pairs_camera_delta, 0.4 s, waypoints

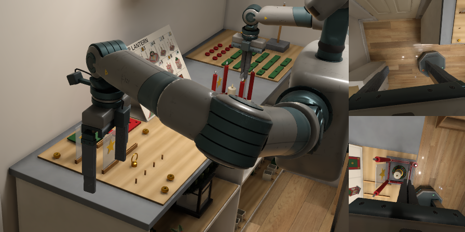R 285 -166 2279, -8 88 47, 89 28 -37, 2. L -148 117 1207, -8 88 46, 37 -41 83, 128. Base. Camera 1068, 8 -88 -47

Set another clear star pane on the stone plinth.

R: position x=+14 y=+5 z=-6 rotation rx=-2.4 ry=-1.2 rz=+0.8 grip=-2 | L: position x=+1 y=+0 z=+0 rotation rx=+0.0 ry=+0.0 rz=+0.1
